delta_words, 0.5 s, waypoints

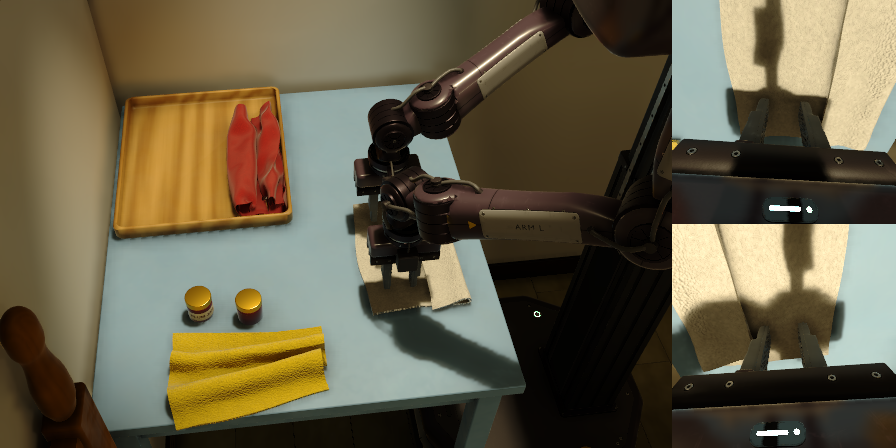R 89 1015 916, 1 100 0, -99 1 -12, 30. L 108 1015 764, 0 100 0, 99 0 11, 33. Base. Camera 1039, 0 75 66, 100 0 0

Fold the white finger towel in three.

R right 1 down 10 tipaway 0 L down 10 tipaway 0 close 3 B500500500
